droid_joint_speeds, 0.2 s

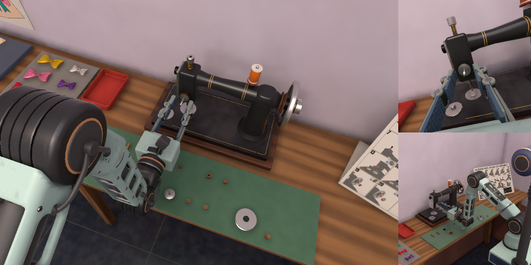R joints -1 58 -4 118 0 -85 4, 696 -20 141, 100 -1 0, -1 -100 -1, 38. Torso joints 378. Base. Camera 244 -183 750, 53 12 -84, 31 -95 6

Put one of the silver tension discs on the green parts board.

[0.00, 0.01, 0.01, -0.07, 0.01, 0.07, -0.01, 0.72, 0.000, 0.000, 0.000, 0.00]
